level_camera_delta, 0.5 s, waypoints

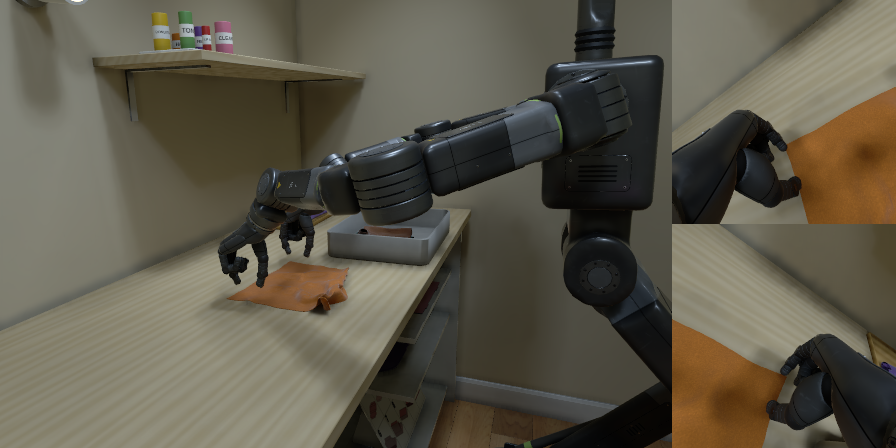R -103 351 1169, -2 100 -6, -88 1 48, 23, tips 15 20 125, 15 73 125, 6 43 74, -10 40 66, -21 39 59. L -187 345 950, 4 100 7, 93 -2 -37, 23, tips 15 -20 124, 15 -73 125, 6 -44 74, -10 -40 66, -22 -40 60. Base. Camera 1191, 0 24 97, 100 2 0

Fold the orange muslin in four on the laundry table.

R496527503500500500500t500500499i500500500m500500500r500500500l500500500 L492531504500500500501t500500500i500500500m500500499r500501500l500500500 B500500500
